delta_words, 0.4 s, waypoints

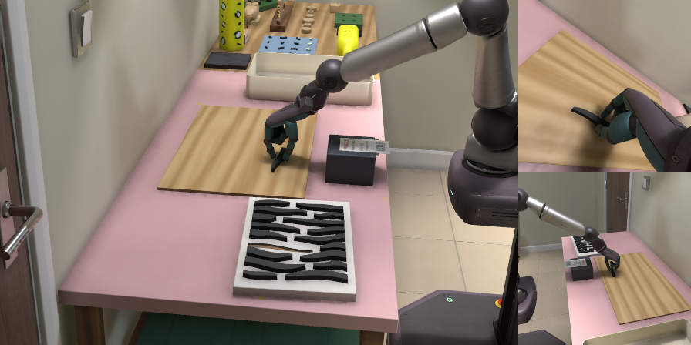R 65 745 1696, 0 100 0, -93 0 36, 6, tips 15 32 125, 15 63 126, 6 43 74, -10 41 66, -21 40 59. Base. Camera 774, 1 42 91, 100 -2 0

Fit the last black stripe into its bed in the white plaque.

R down 2 close 6t500506499i501494499m500500500r500500499l500500500
